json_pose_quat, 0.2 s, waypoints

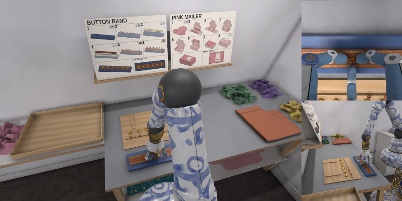R 395 7 29, -1 0 -100, 51 86 -1, 19, tips 0 -18 133, 15 9 133, -15 9 133. Base. Head -15 41. Camera 21 130 769, 73 -19 -66, -26 -97 0
{"arm": {"position": [0.395, 0.007, 0.029], "rotation": [0.002, -0.263, -0.965, 0.003], "gripper": 0.019, "thumb": [0.000, -0.018, 0.133], "index": [0.015, 0.009, 0.133], "middle": [-0.015, 0.009, 0.133]}, "base": [0.000, 0.000, 0.000], "head": [-0.258, 0.722]}

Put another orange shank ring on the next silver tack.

{"arm": {"position": [0.421, 0.017, 0.043], "rotation": [0.004, -0.261, -0.965, 0.004], "gripper": 0.020, "thumb": [0.000, -0.017, 0.133], "index": [0.015, 0.008, 0.133]}, "base": [0.000, 0.000, 0.001]}
